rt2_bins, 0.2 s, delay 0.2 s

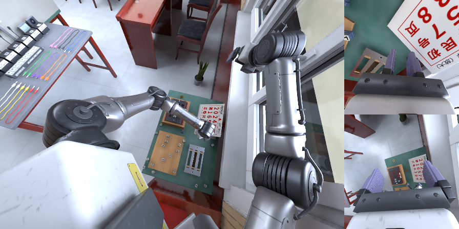R 633 205 517, 35 45 -82, 57 -80 -19, 94. L 457 71 92, 14 -4 -99, 95 -27 14, 28. Base. Head 57 68. Camera 191 48 874, 20 31 -93, 84 -54 0

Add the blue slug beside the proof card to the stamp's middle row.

0 128 128 128 128 128 128 0 135 102 115 127 124 143 179 128 128 128 128 128
